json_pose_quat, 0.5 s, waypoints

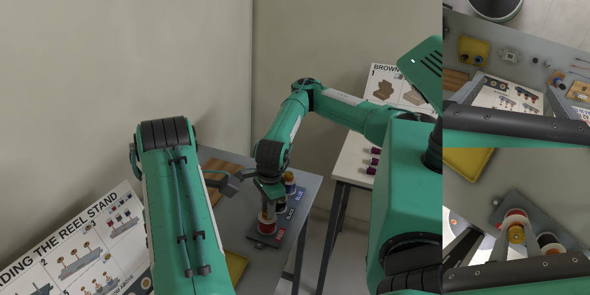R 414 -126 896, 0 0 -100, 68 -73 0, 27. L 465 285 1169, 0 0 -100, 0 100 0, 110. Base. Camera 228 643 1644, 33 -77 -55, -93 -37 -3
{"right": {"position": [0.414, -0.126, 0.896], "rotation": [0.000, 0.930, 0.368, 0.001], "gripper": 0.027}, "left": {"position": [0.465, 0.285, 1.169], "rotation": [0.001, 0.000, -1.000, 0.000], "gripper": 0.110}, "base": [0.000, 0.000, 0.000]}

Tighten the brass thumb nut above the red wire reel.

{"right": {"position": [0.413, -0.125, 0.895], "rotation": [-0.005, 0.982, -0.189, -0.003], "gripper": 0.017}, "left": {"position": [0.464, 0.286, 1.168]}}
